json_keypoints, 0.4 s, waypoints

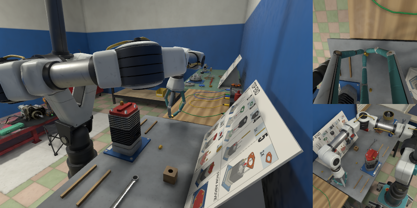R 391 254 46, -13 8 -99, 85 -50 -16, 11, tips 0 -10 198, 11 5 198, -12 5 199. Camera 612 -451 392, -37 86 -36, 92 39 -2
{"arm": {"points": [407.0, 244.2, 164.9, 377.6, 261.4, 48.8, 404.0, 246.0, 44.0], "thumb": [0.0, -10.4, 198.2], "index": [11.5, 4.9, 198.4], "middle": [-11.8, 5.2, 198.9]}}

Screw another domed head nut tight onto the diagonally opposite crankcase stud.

{"arm": {"points": [453.0, 184.2, 165.3, 428.6, 228.0, 55.8, 438.1, 211.3, 48.9], "thumb": [0.0, -10.3, 198.2], "index": [7.2, 4.3, 197.2], "middle": [-8.3, 4.9, 198.0]}}
